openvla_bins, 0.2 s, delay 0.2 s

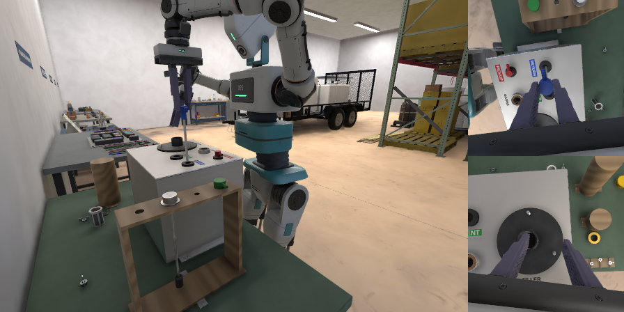R -268 -145 971, -27 96 4, -43 -16 89, 62. L -157 -153 664, 1 96 28, -81 18 -56, 25. Base. Camera 522, -2 -96 -28

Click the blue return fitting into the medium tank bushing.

128 128 128 128 128 128 123 128 132 129 128 128 128 1 128 128 128
